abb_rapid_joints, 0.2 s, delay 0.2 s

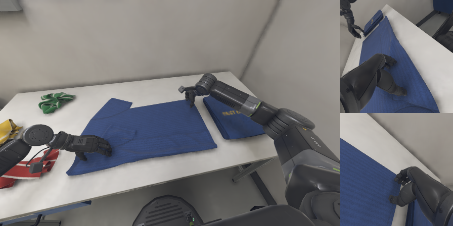R joints 64 44 -64 89 45 -67 44, 597 -246 866, 0 0 -100, 100 0 0, 47, tips 15 15 124, 21 77 125, 4 78 125, -12 78 121, -27 80 109. L joints 40 64 -49 105 100 -67 -62, 384 255 818, 0 0 -100, -3 100 0, 89, tips 15 4 125, 21 -101 126, 4 -99 125, -12 -95 122, -28 -96 106. Torso joints 276. Base. Head -12 45. Camera 98 -16 1364, 65 -15 -74, -21 -98 1
T_ROB_R: MoveAbsJ [64.4,44.3,-63.6,89.4,45.0,-66.9,43.9], vmax, fine, tool0;
T_ROB_R: g_MoveTo 47.2;
T_ROB_R: Set_thumb [15.1,15.4,124.2];
T_ROB_R: Set_index [20.7,77.4,125.4];
T_ROB_R: Set_middle [3.8,77.7,125.4];
T_ROB_R: Set_ring [-12.2,77.9,121.4];
T_ROB_R: Set_little [-27.2,80.0,109.3];
T_ROB_L: MoveAbsJ [40.2,63.8,-48.9,104.8,99.9,-67.1,-62.1], vmax, fine, tool0;
T_ROB_L: g_MoveTo 89.0;
T_ROB_L: Set_thumb [15.4,4.1,124.7];
T_ROB_L: Set_index [20.7,-100.6,125.6];
T_ROB_L: Set_middle [4.2,-99.3,125.1];
T_ROB_L: Set_ring [-12.2,-95.1,121.8];
T_ROB_L: Set_little [-28.0,-95.8,106.3];
Set_torso [275.5];
Set_base [0.0,0.0,0.0];
Set_head [-11.9,45.0];

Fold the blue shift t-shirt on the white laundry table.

T_ROB_R: MoveAbsJ [64.3,44.3,-63.6,89.5,45.0,-66.9,44.0], vmax, fine, tool0;
T_ROB_R: Set_thumb [15.1,15.5,124.3];
T_ROB_R: Set_middle [4.1,78.2,125.0];
T_ROB_R: Set_little [-27.1,80.0,109.3];
T_ROB_L: MoveAbsJ [37.6,66.2,-49.0,110.6,98.6,-64.1,-59.0], vmax, fine, tool0;
T_ROB_L: g_MoveTo 88.1;
T_ROB_L: Set_thumb [14.6,3.0,125.0];
T_ROB_L: Set_index [20.7,-100.3,125.7];
T_ROB_L: Set_middle [4.3,-98.9,125.2];
T_ROB_L: Set_ring [-12.2,-94.9,121.8];
Set_base [21.3,10.9,0.0];
